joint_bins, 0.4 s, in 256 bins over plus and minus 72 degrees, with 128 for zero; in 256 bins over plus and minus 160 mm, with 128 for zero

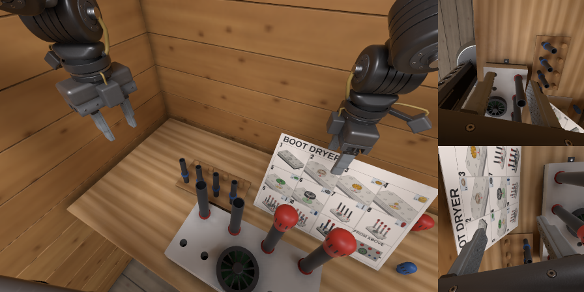R joints 131 28 -118 119 -69 27 96, 454 -219 354, -1 -5 -100, -99 16 0, 68. L joints 144 38 -118 126 -73 37 54, 409 269 424, 0 0 -100, 87 -49 0, 44. Torso joints 820. Base. Camera 129 13 697, 68 10 -73, 14 -99 0

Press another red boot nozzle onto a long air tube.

131 143 116 123 121 124 100 158 128 129 128 128 128 128 128 102 128 128 128 128
